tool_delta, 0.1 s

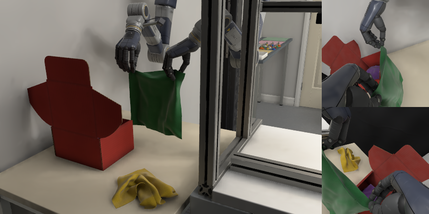R -112 272 1172, -3 100 -9, -27 -9 -96, 0, tips 16 42 123, 21 56 125, 4 56 124, -13 53 122, -28 55 110. L 46 274 1077, -8 99 11, 99 9 -14, 0, tips 15 -43 122, 20 -56 125, 4 -57 124, -13 -54 122, -28 -56 109. Base. Camera 549, -1 34 94, 100 3 0

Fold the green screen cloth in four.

R501505501t500503499i500497499m500500500l500501500 L495500500t500499500i500502499m500500500r500499500l500499500 B500500500
